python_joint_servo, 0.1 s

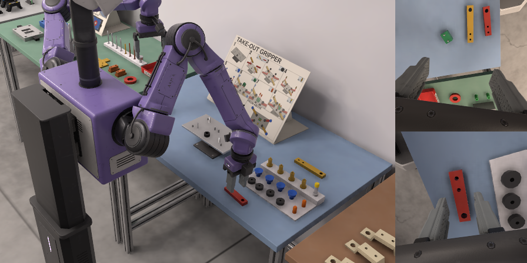R joints 147 -12 -26 134 66 -40 39, 350 -334 899, 1 9 -100, 99 -11 0, 40. L joints 141 55 59 108 82 116 -104, 446 243 1131, 0 0 -100, -93 37 0, 94. Torso joints 745. Base. Camera -562 -1171 1938, 55 62 -56, 75 -66 1
right.servo_j([2.572, -0.206, -0.447, 2.332, 1.153, -0.700, 0.678])
right.gripper.move(0.040)
left.servo_j([2.469, 0.954, 1.035, 1.887, 1.426, 2.022, -1.812])
left.gripper.move(0.094)
torso.move(0.745)
base.move(0.000, 0.000, 0.000)

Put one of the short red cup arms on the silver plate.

right.servo_j([2.570, -0.197, -0.439, 2.333, 1.149, -0.677, 0.670])
left.servo_j([2.470, 0.958, 1.034, 1.889, 1.425, 2.022, -1.812])
